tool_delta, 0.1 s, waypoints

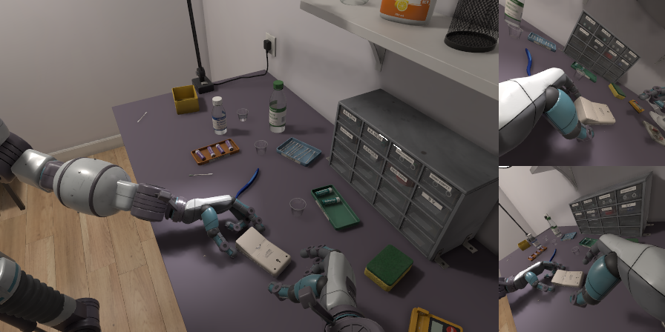R 65 585 367, -58 62 53, 67 1 74, 53, tips 22 8 153, 22 108 155, 8 54 93. L -34 684 523, 67 44 -61, -67 -1 -74, 55, tips 21 -7 153, 21 -109 155, 8 -55 93. Camera 703, -2 65 76, 100 3 0

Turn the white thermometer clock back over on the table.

R499499500499500501499t500499500i501500500m500500500 L500500500501499500478t500484500i500516500m500500500
